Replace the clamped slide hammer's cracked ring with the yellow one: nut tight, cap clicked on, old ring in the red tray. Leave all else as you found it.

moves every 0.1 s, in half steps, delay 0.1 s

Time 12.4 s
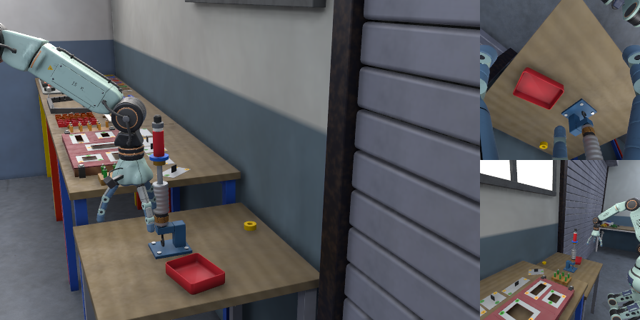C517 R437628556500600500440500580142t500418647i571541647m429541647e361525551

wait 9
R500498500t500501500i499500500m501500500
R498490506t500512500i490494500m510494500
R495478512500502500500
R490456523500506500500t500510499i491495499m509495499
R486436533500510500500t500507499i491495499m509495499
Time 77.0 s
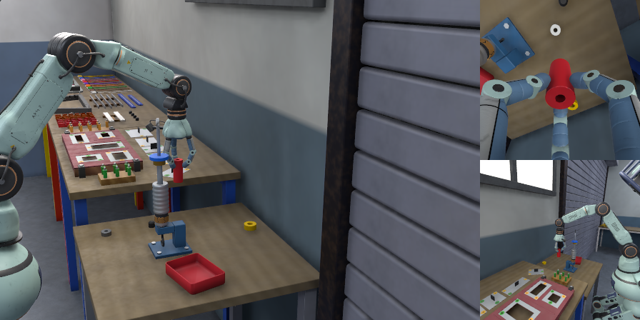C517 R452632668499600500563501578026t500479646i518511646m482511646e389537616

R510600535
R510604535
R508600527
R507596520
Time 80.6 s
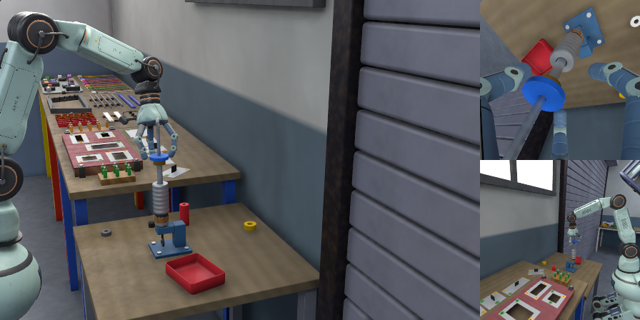C517 R440612634512594469563517576073t500455647i538522647m462522647e370523601

hold
hold
Rt500505500i496497500m505497500
hold
Rt500506500i496497500
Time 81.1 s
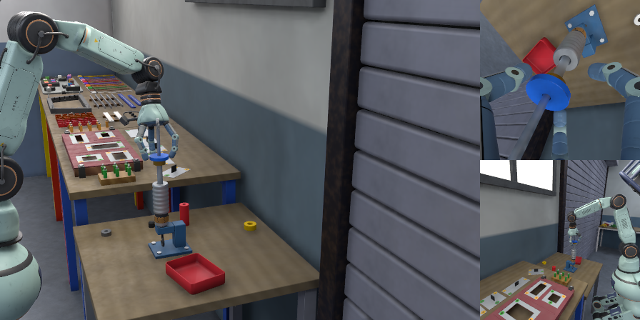C517 R440612633513594468563517576068t500458647i537521647m464521647e370523601

Rt500506500i495498500m501500500
Rt500501500i495498500
Rt500503499i496498499m505496498
Rt500505498i494496498m510493497
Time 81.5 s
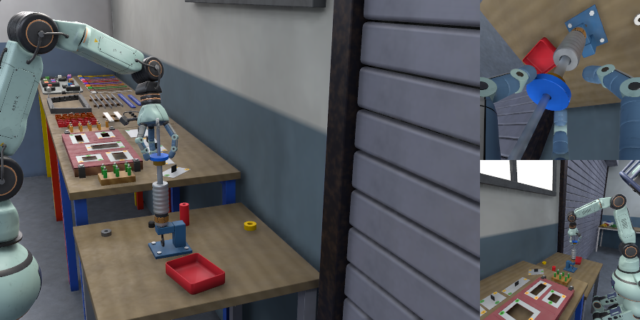C517 R440612633513594468563517576062t500461647i532519647m465521647e370523601

hold
Rt500507499i496497499
Rt500507499
Rm507493499
hold
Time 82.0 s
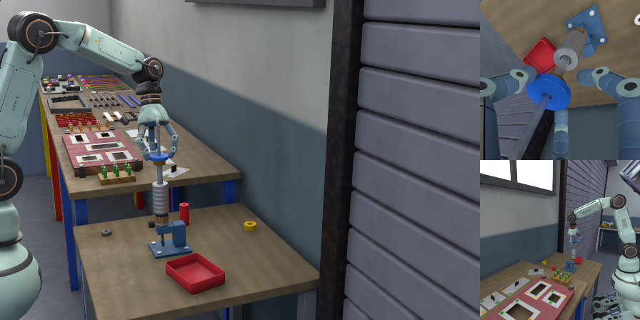C517 R440612633513594468563517576055t500462647i526515645m468521646e370523601

hold
R500488502
R500470502
R500440502
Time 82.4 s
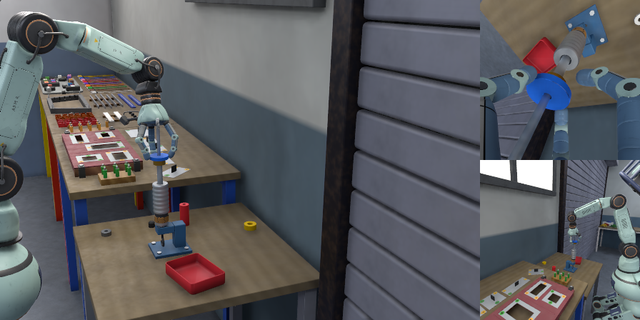C517 R440612633513594468563517576055t500462647i526515645m468521647e370523601

R500414502m506492498
R500398500
R500390502
R498396502
